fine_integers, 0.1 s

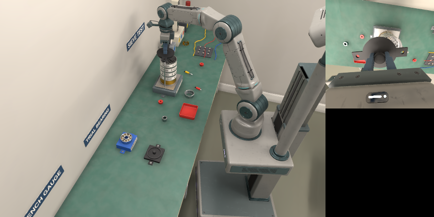R 487 -355 1098, 0 0 -100, -7 -100 0, 28. Base. Camera 430 909 1927, 4 -70 -71, -100 -5 -1
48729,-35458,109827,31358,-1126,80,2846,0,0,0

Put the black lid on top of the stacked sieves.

47479,-38589,108470,31222,-3235,69,1870,19,-1,-2
